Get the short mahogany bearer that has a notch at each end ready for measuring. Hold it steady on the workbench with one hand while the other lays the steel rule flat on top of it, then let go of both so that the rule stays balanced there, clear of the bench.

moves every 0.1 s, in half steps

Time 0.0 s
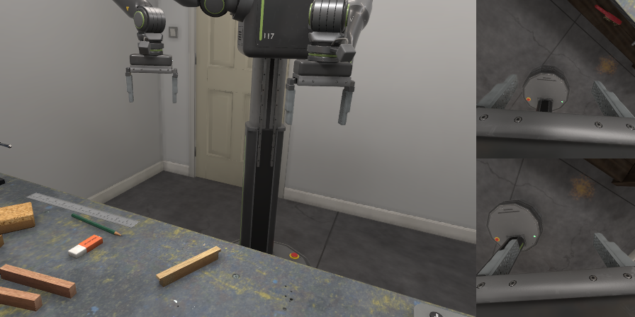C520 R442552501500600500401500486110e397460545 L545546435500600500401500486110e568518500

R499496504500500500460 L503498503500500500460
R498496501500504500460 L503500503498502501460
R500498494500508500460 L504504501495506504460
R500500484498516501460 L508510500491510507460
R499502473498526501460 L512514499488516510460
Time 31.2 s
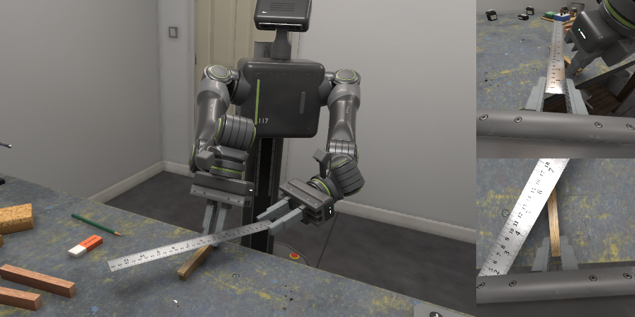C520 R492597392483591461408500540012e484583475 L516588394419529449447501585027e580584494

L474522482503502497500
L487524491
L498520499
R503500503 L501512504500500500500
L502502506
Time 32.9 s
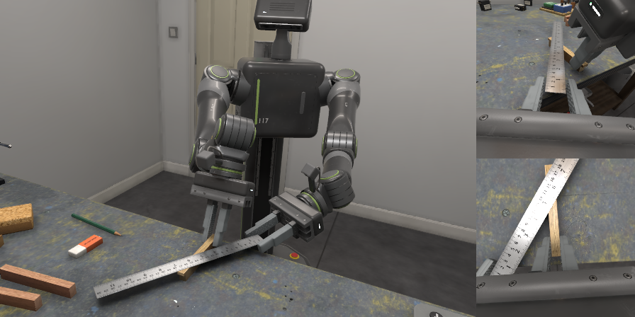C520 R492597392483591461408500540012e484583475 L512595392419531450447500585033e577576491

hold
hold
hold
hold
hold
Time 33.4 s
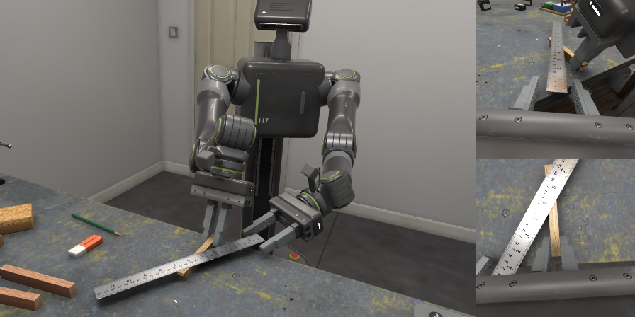C520 R492597392483591461408500540012e484583475 L512595392419531450447500585048e577576491

hold
L505496509
L507496510
hold
hold
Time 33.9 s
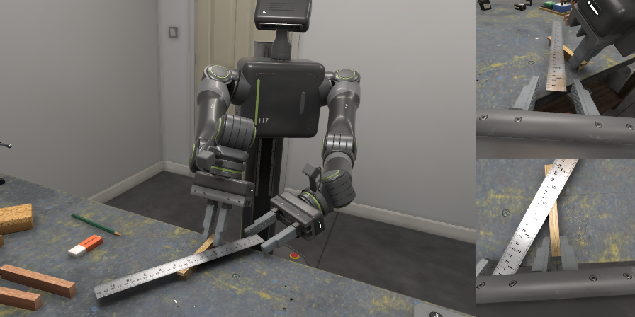C520 R492597392483591461408500540012e484583475 L512595393419531450447500585048e578578491

R501498502
hold
hold
R501498504
hold
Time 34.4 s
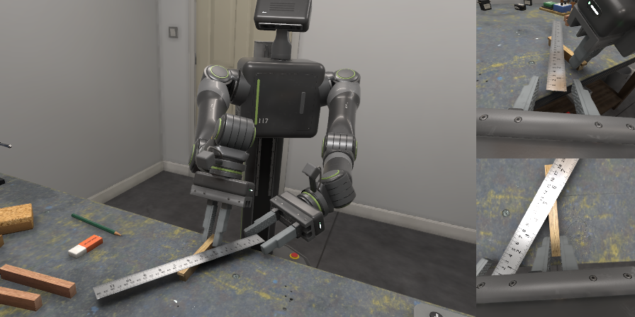C520 R492597392483591461408500540012e484583475 L512595393419531450447500585048e578578491

R501498504500500500512
hold
hold
hold
hold
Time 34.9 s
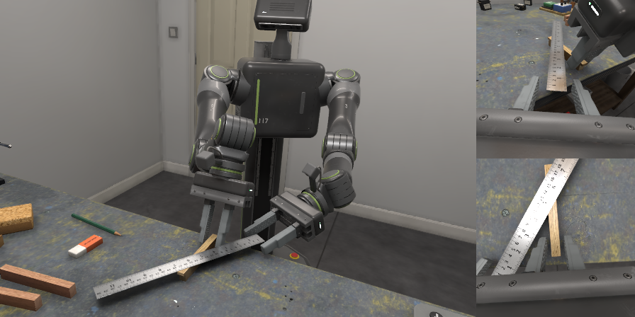C520 R492597392483591461408500540024e484583475 L512595393419531450447500585048e578578491

hold
R501490504 L502492508
R501480504 L502484508
R494462508 L507468510
R483440515 L513452515
R476430519 L522444521
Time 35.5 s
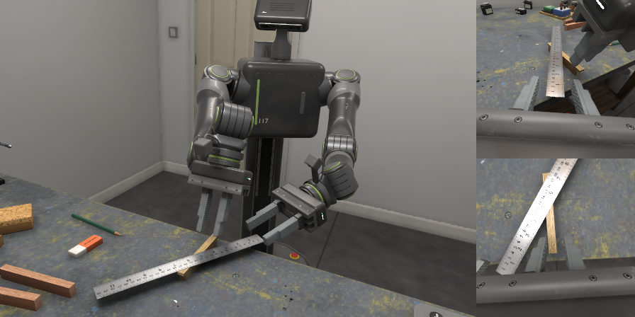C520 R491592393483591461408500540024e482580474 L513591393419531450447500585048e578580492

R473438522 L532444526
R474456520 L539452527
R483470515 L534460524
R490482509 L524470518
L514480515
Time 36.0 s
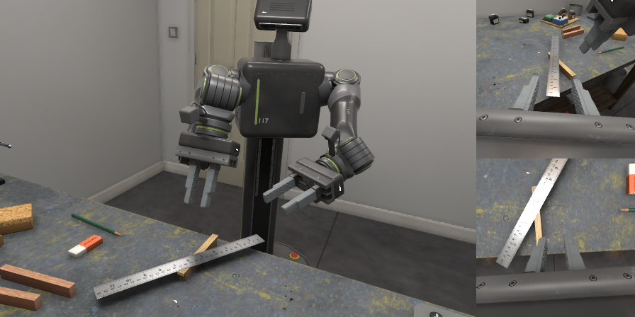C520 R484579397483591461408500540024e477576473 L521578399419531450447500585048e583586494

R501498504 L509490510
hold
hold
hold
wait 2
R504498501 L500498500
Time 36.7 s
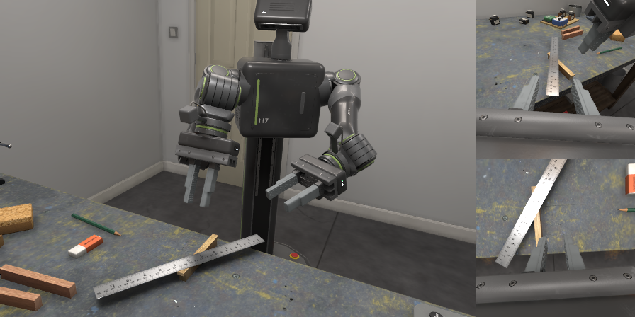C520 R484579398483591461408500540024e477576473 L523576400419531450447500585048e583586494

hold
hold
hold
hold
hold
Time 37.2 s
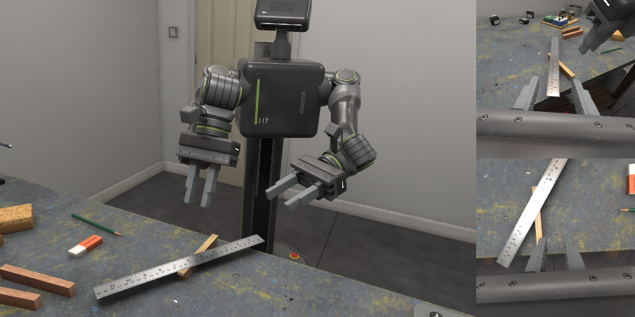C520 R485579397483591461408500540024e477576472 L522576399419531450447500585048e583586494

hold
hold
hold
hold
hold
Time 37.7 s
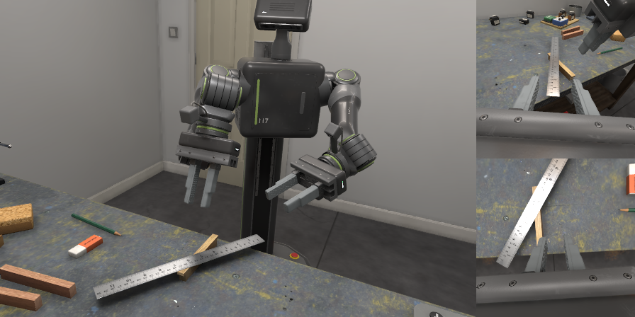C520 R485579397483591461408500540024e477576472 L522576399419531450447500585048e583586494

done
